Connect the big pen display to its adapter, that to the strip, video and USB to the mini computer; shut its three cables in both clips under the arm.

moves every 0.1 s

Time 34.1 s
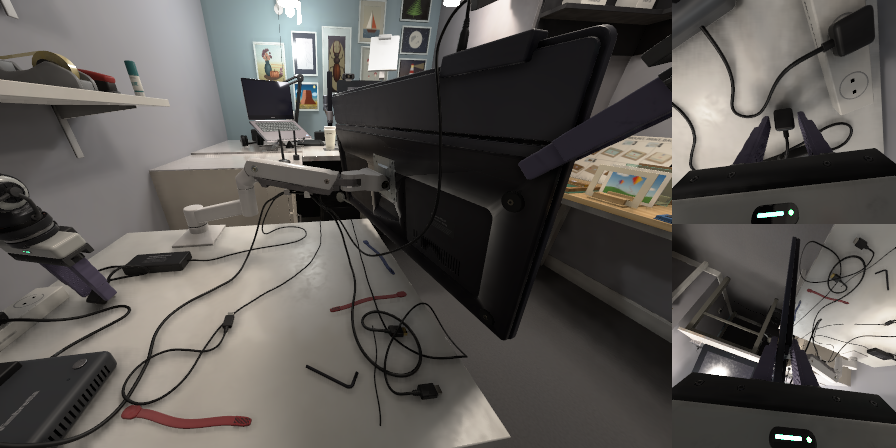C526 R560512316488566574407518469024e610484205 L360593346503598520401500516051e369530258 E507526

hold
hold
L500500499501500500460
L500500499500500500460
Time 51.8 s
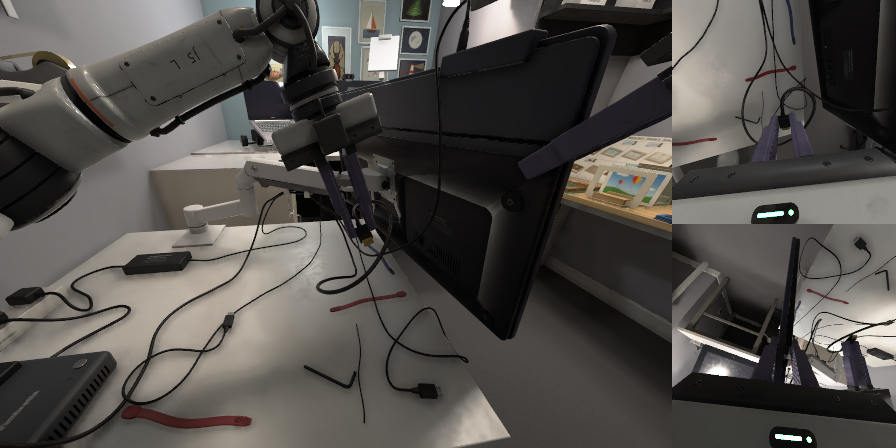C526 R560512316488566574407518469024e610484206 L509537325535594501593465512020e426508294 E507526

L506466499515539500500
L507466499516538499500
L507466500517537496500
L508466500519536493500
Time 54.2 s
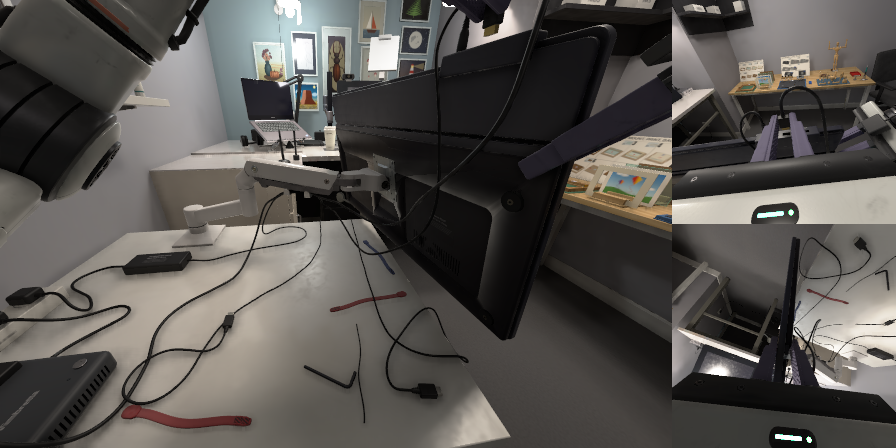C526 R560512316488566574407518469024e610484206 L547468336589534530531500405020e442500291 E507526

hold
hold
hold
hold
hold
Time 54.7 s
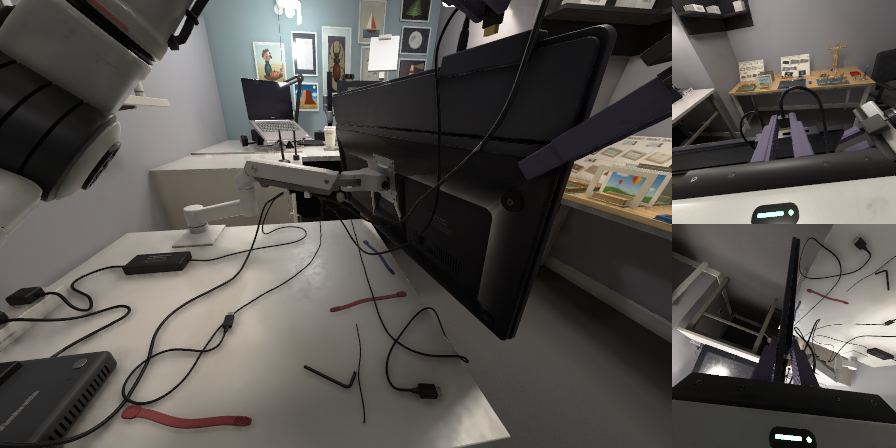C526 R560512316488566574407518469024e610484206 L547468336589534530531500405020e442500291 E507526

L500502500501500506500
L501504499502500511500
L502505498503500513500
L500504500503500513500
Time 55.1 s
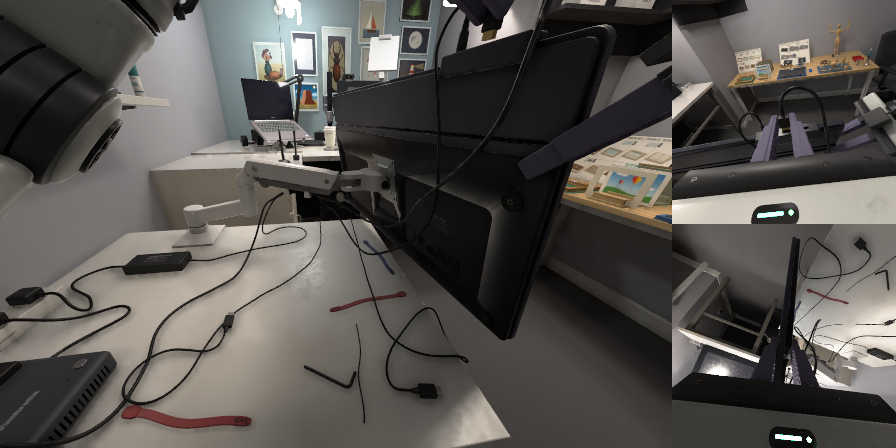C526 R560512316488566574407518469024e609484206 L547469336584544530531507405020e448495286 E507526

L500502500501500508500
hold
hold
hold
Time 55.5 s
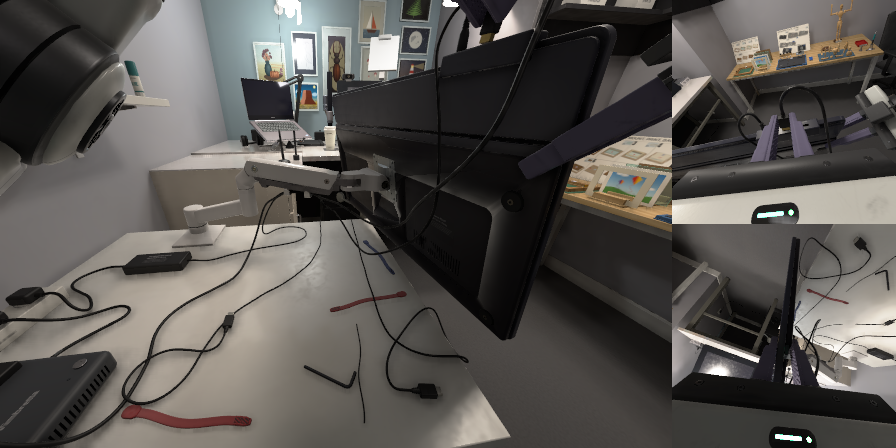C526 R560512316488566574407518469024e610484206 L547470336581550531530510405020e453492283 E507526

L500502500
L499503500
L500502500
L501502500
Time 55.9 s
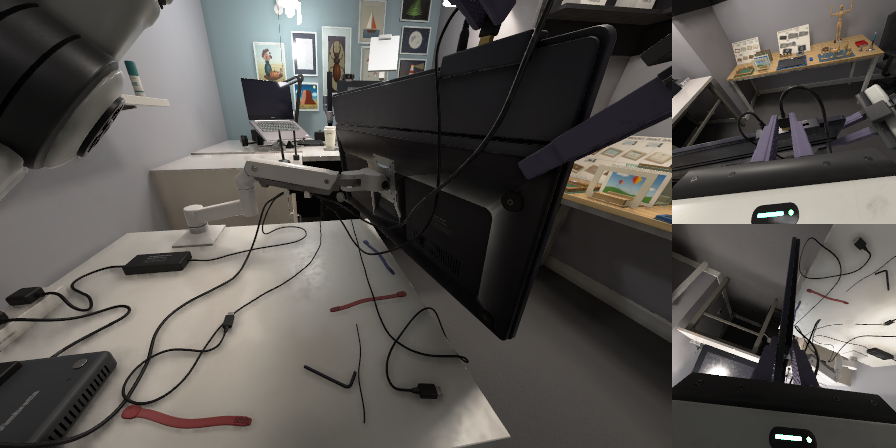C526 R560512316488566574407518469024e610484206 L547471336581550531530510405020e452492284 E507526

L502502499
L502503499500500500500
L501504500498500497500
L499503501496500494500
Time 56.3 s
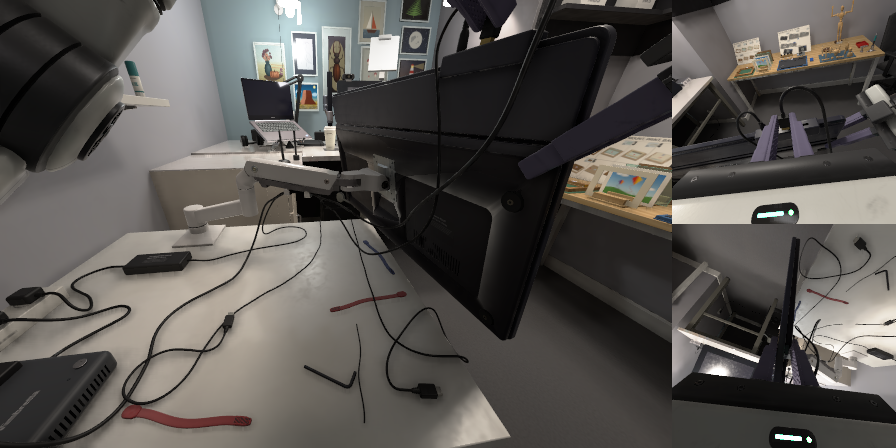C526 R560512316488566574407518469024e610484206 L547471336582548531531508405020e450494285 E507526

L498503501496500492500
L498505501496500493500
L499508501497500496500
L499512500
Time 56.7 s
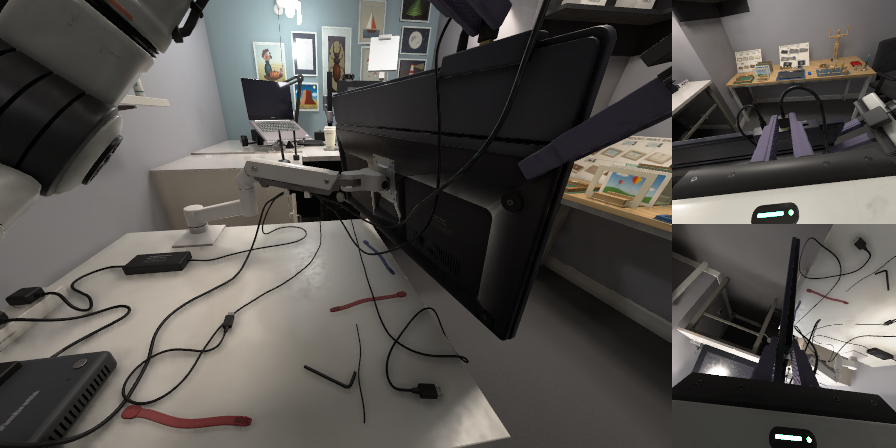C526 R560512316488566574407518469024e610484206 L546472336587540529531500405020e443499290 E507526

L500513500
L500512501
R500499500
L500510502
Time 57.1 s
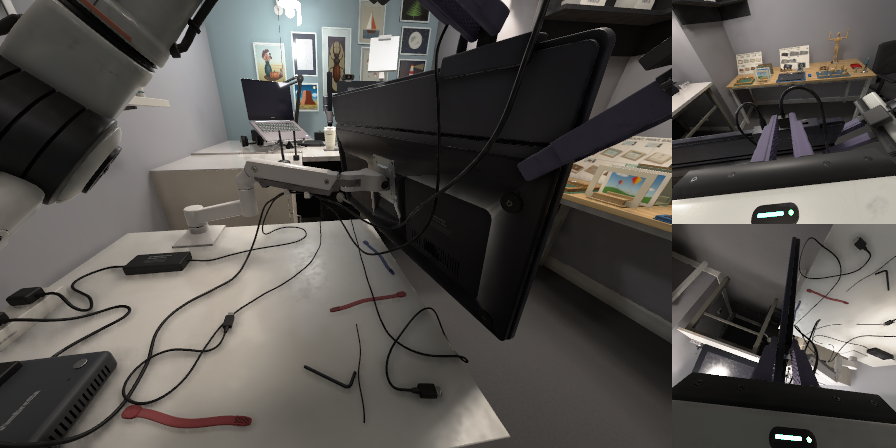C526 R560513316488566574407518469024e610484206 L546473336588538529531501405020e441501292 E507526

L500505502
L500500502
L500499502
hold
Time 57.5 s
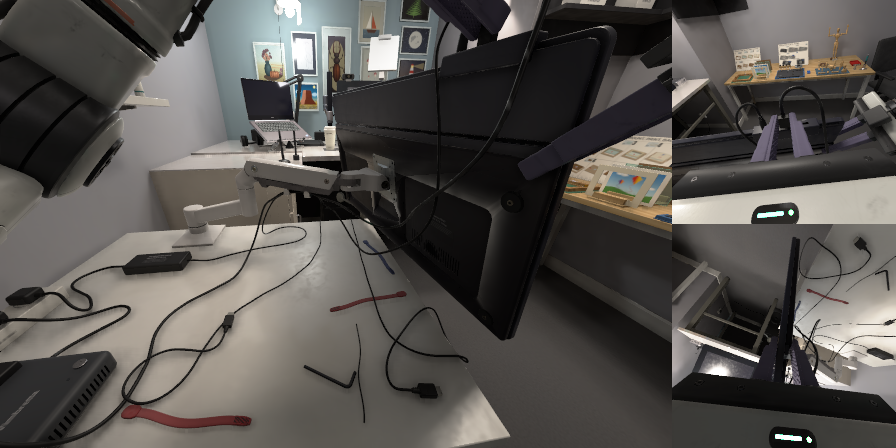C526 R560512316488566574407518469024e610484206 L546473336586542528531500405020e444499290 E507526

L499499501
hold
L499499501500499500512
hold
hold
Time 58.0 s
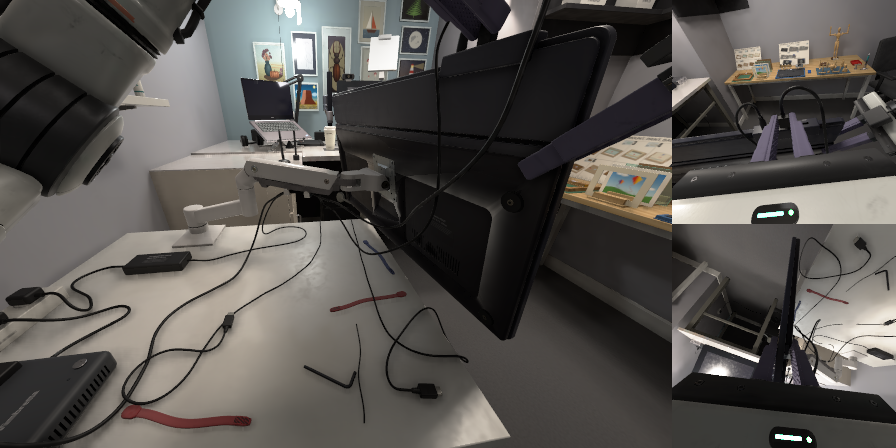C526 R560512316488566574407518469024e610484206 L546473336586542529532500405024e444499290 E507526

L499500500
L497500498
L480501493
L463504488502501501500
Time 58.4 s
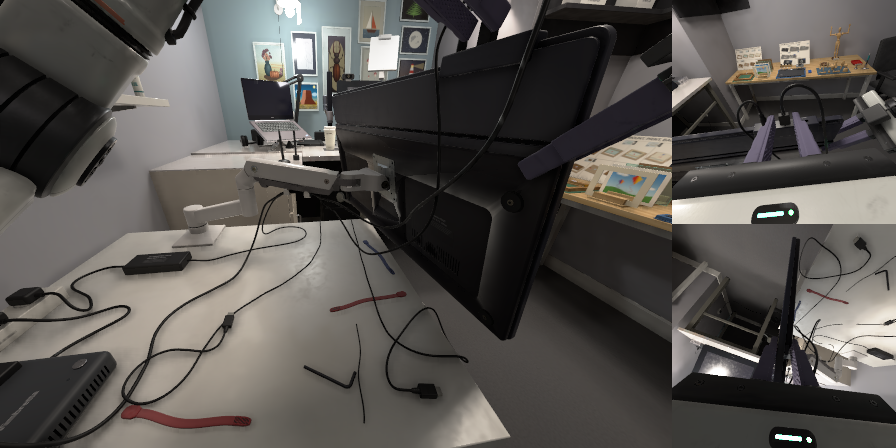C526 R560512316488566574407518469024e609484206 L543473335586542529532500405032e439500290 E507526

L461515488509506505500
L472527490516511511500
L481533492521514514500
L486535493522516515500
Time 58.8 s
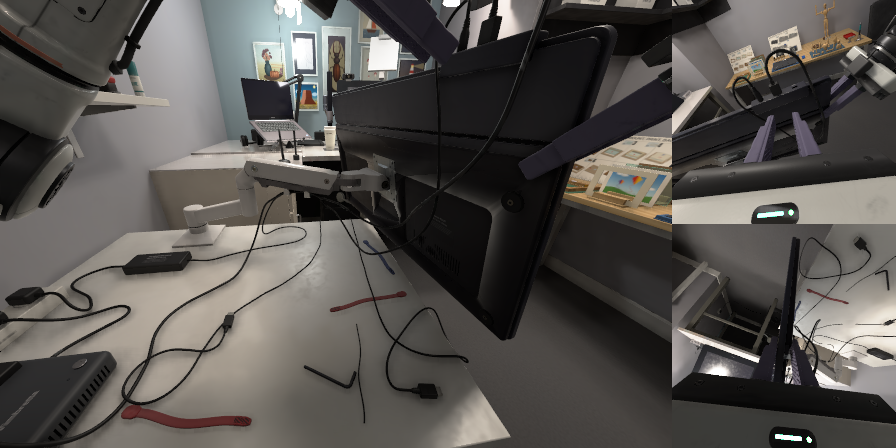C526 R560512316488566574407518469024e610484206 L529483331584546528518525405032e425506293 E507526

L489536493521516515500
L491535493521516515500
L492536493521517514500
L493536493521518514500
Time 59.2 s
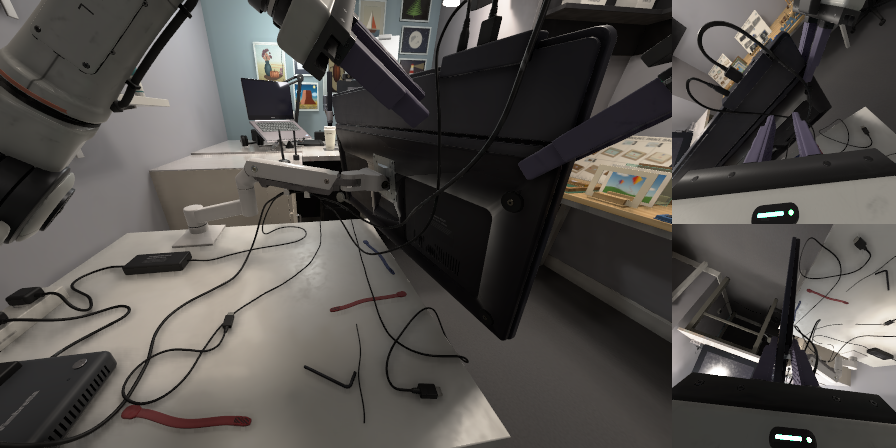C526 R560512316488566574407518469024e610484206 L525498328579556524486555418032e420513295 E507526

L494536492520519514500
L495535490519519514500
L496534489519520513500
L497534488519520513500
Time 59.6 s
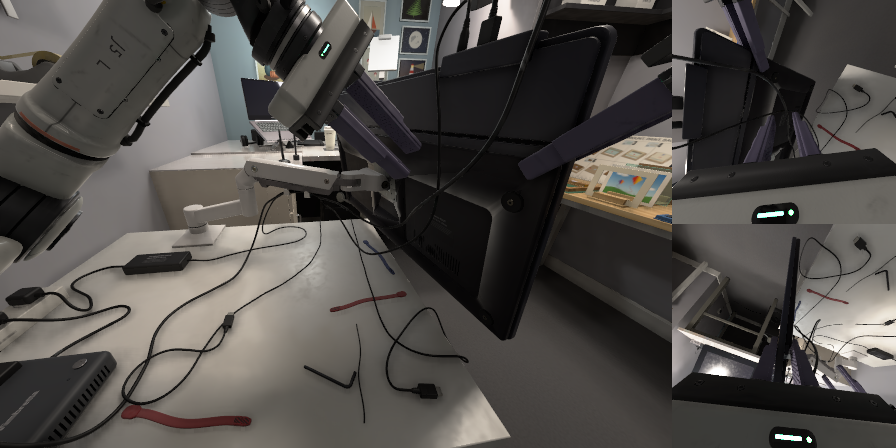C526 R560512316488566574407518469024e610484206 L523514324573565521453570447032e418519297 E507526

L498534487518521513500
L499533485518522513500
L499533484517522512500e499508502
L500533484516522512500e501506502
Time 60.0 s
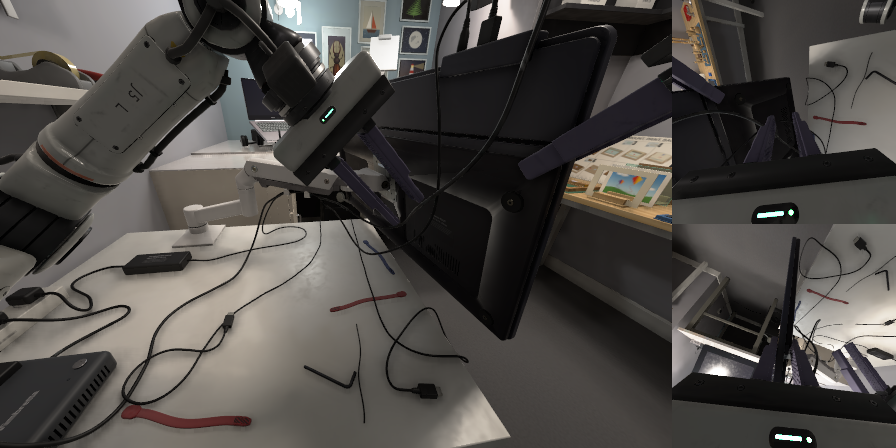C526 R560512316488566574407518469024e610484206 L522529318566573517428569486032e417524298 E507526

L501533484516523512500e502506502
L501532483516524511500e504508503
L501531483515524511500
L501532483514524511500
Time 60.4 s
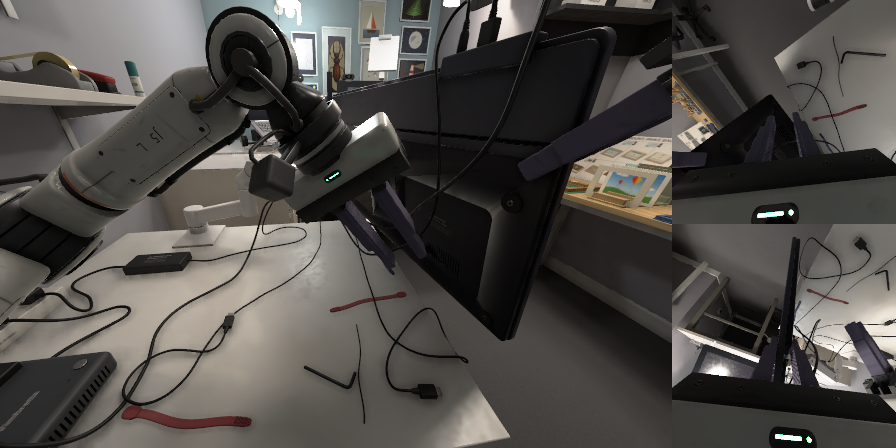C526 R560513316488566574407518469024e610484205 L523543310559580513421553529032e419527299 E507526

L502532483513525511500
L502532484513526510500
L503532485513526510500
L503533486512526509500
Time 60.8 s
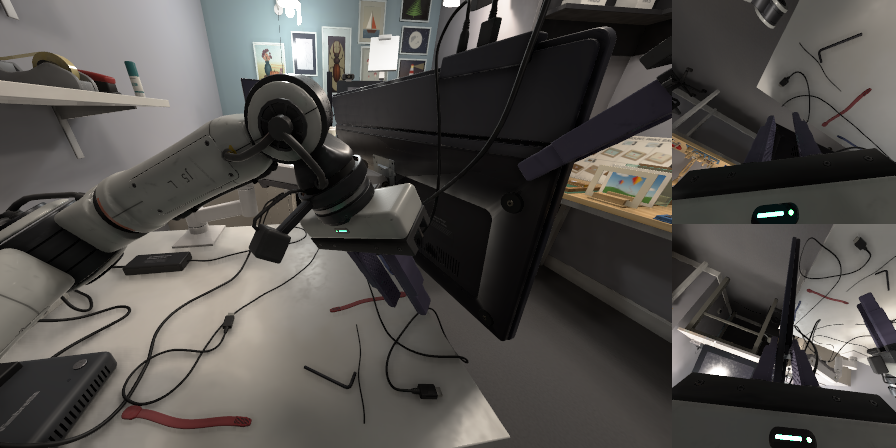C526 R560513316488566574407518469024e610484205 L524558303550586509433531567032e423531301 E507526

L503533488511527509500
L504533489510527509500
L505534491510527509500
L506534493510527508500
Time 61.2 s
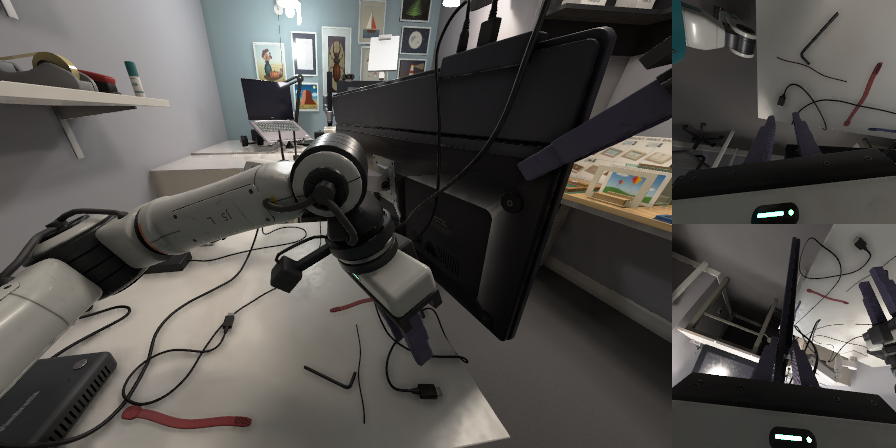C526 R560513316488566574407518469024e610484206 L526573299540592505464511593032e428536302 E507526

L507533495508524507500
L507530498505518505500
L505518500503510502500
hold
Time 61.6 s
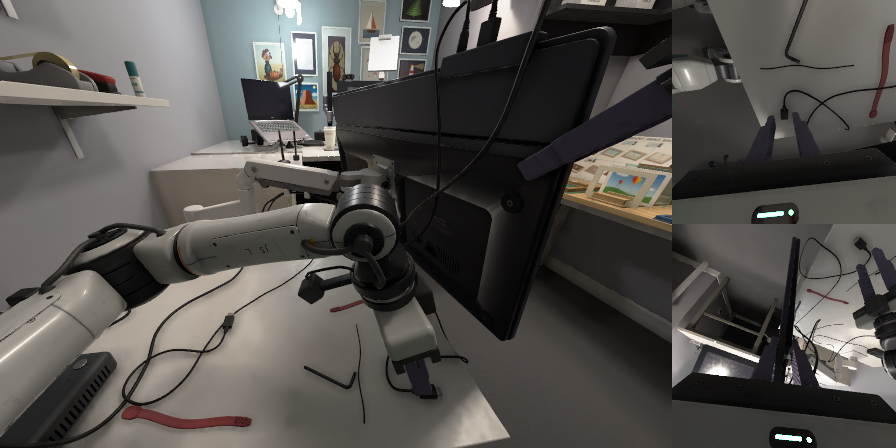C526 R560513316488566574407518469024e610484205 L529585297534594502490501600032e434541303 E507526

hold
hold
hold
hold
L506513500500499500500
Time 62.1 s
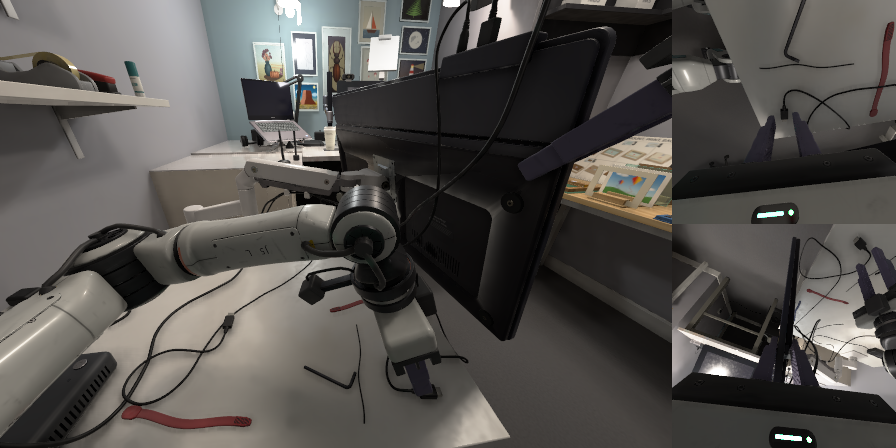C526 R560513316488566574407518469024e610484206 L529585297534594503490501600032e434541303 E507526

L513526501501499501500
L513528501501499501500
L509522500
L504512500
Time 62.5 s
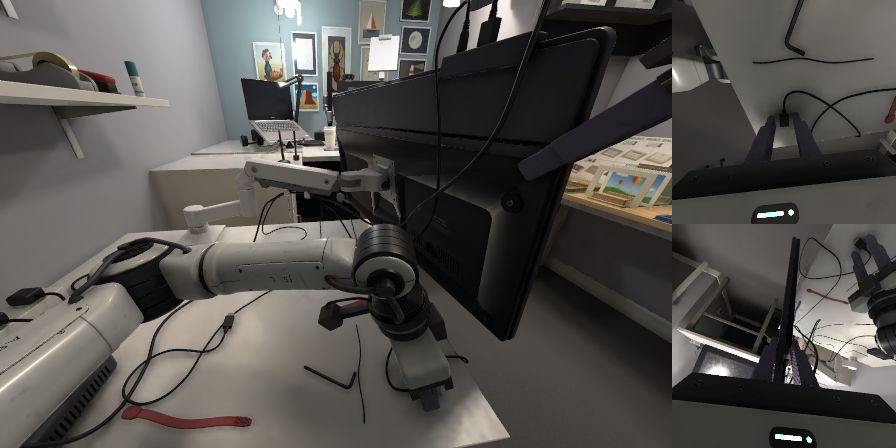C526 R560513316488566574407518469024e610484206 L534596298533594504489500599032e438545303 E507526

L501504500
hold
L500500500500500499468
hold
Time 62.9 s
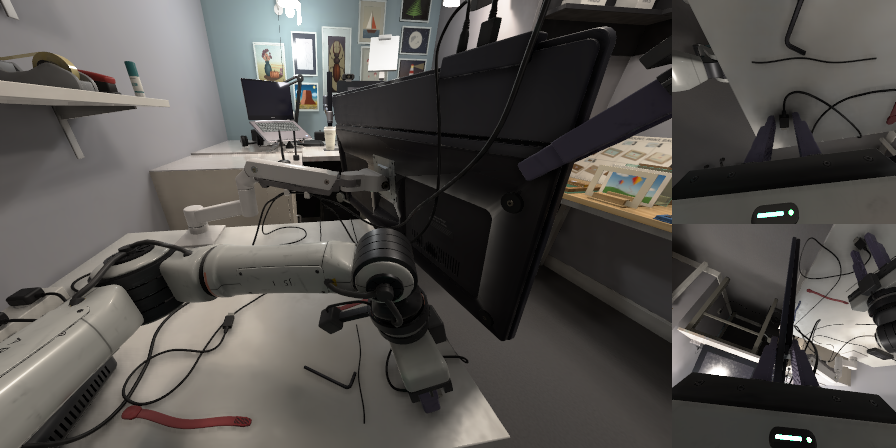C526 R560513316488566574407518469024e610484206 L534597298534594504489500599032e438546303 E507526

L500500500500500500500
hold
hold
hold
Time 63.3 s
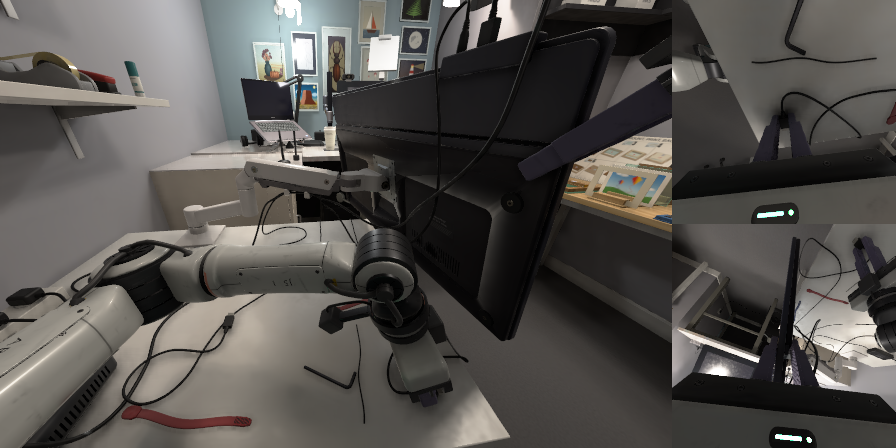C526 R560513316488566574407518469024e610484206 L534597298534594504489500599017e438546303 E507526

hold
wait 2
L495476501
L491455502499498500500
L489453502495486500500
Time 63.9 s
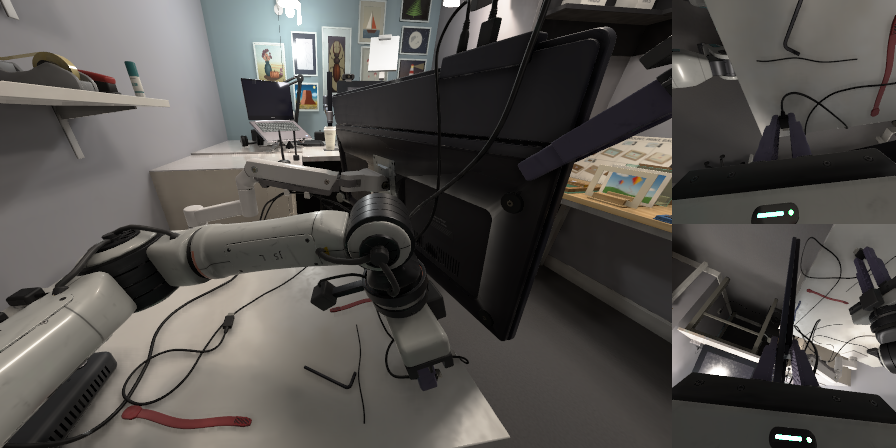C526 R560513316488566574407518469024e610484206 L532584298534594504485501599017e437541303 E507526

L489461503490473499500
L489466504487465498500
L490469505486462498500
L490470505486460499500
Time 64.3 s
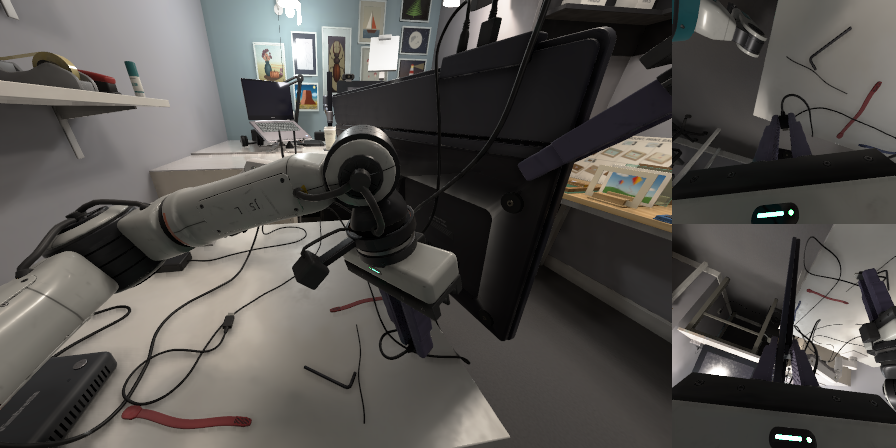C526 R560513316488566574407518469024e610484206 L527569300534594504437520575017e434533302 E507526

L489470505485460499500
L489470506485460498500
L490470506486460498500
L491470506486460499500e495477494
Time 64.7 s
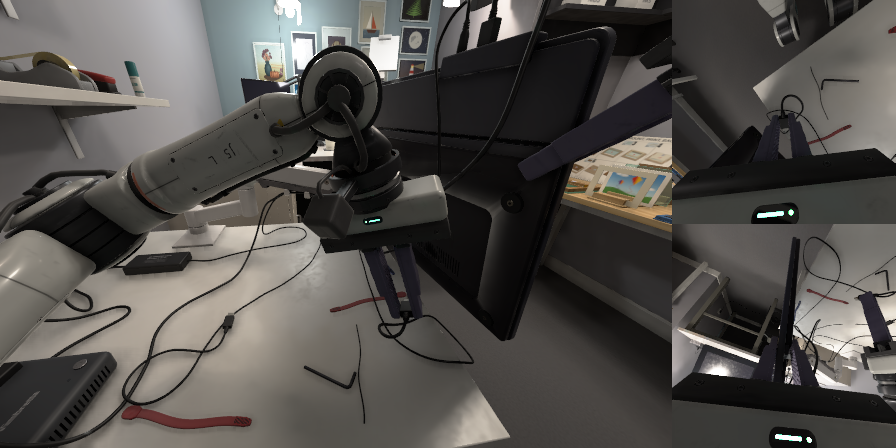C526 R560513316488566574407518469024e610484206 L522556302534594504408533520017e431525301 E507526

L491470506486461499500e495477493
L491470507486461498500e496479493
L493469507486460498500
L494469506486460498500
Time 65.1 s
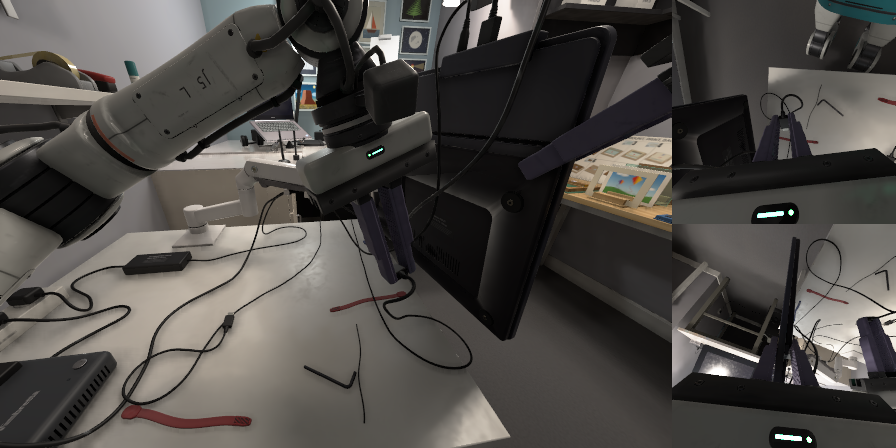C526 R560512316488566574407518469024e610484206 L519542305534594504416532457017e430515298 E507526

L495469506486460498500
L497469507486461495500
L499469507487461491500
L501468507488462488500
